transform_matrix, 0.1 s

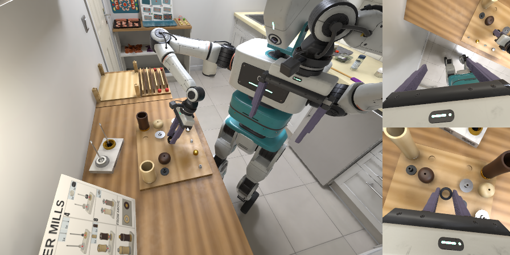R 412 -241 66, 39 -20 -90, -44 -90 0, 41. L 346 140 382, 0 0 -100, 0 -100 0, 128. Base. Camera 774 202 719, -53 -46 -71, -69 73 4
right matrix: 0.806 -0.442 0.394 0.412 -0.396 -0.897 -0.196 -0.241 0.440 0.002 -0.898 0.066; gripper: 0.041
left matrix: 1.000 0.000 0.000 0.346 0.000 -1.000 -0.001 0.140 0.000 0.001 -1.000 0.382; gripper: 0.128
base: 0.000 0.000 0.000

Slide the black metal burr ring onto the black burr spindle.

right matrix: 0.800 -0.454 0.392 0.440 -0.407 -0.891 -0.201 -0.271 0.440 0.001 -0.898 0.094; gripper: 0.029
left matrix: 1.000 0.000 0.000 0.346 0.000 -1.000 0.000 0.139 0.000 0.000 -1.000 0.382
